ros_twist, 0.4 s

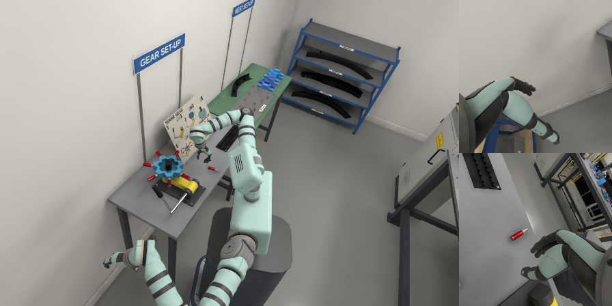R 314 -385 127, 29 5 -96, -95 -8 -29, 31, tips 13 17 105, 18 62 105, 4 61 105. L 478 332 245, 0 0 -100, -100 0 0, 81, tips 13 10 103, 18 -89 104, 3 -89 105. Base. Camera 198 738 1301, -2 -72 -69, -98 -12 15

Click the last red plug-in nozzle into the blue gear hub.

right_twist: {linear: {x: -0.061, y: -0.044, z: -0.028}, angular: {x: 0.07, y: 0.29, z: -1.72}}
right_gripper: {position: 0.031}
right_thumb: {thumb_x: 0.000, thumb_y: 0.000, thumb_z: 0.000}
right_index: {index_x: 0.000, index_y: 0.000, index_z: 0.000}
right_middle: {middle_x: 0.000, middle_y: 0.000, middle_z: 0.000}
left_twist: {linear: {x: 0.000, y: 0.000, z: 0.000}, angular: {x: 0.00, y: 0.00, z: 0.00}}
left_gripper: {position: 0.081}
left_thumb: {thumb_x: 0.000, thumb_y: 0.000, thumb_z: 0.000}
left_index: {index_x: 0.000, index_y: 0.000, index_z: 0.000}
left_middle: {middle_x: 0.000, middle_y: 0.000, middle_z: 0.000}
cmd_vel: {linear: {x: 0.000, y: 0.000}, angular: {z: 0.000}}
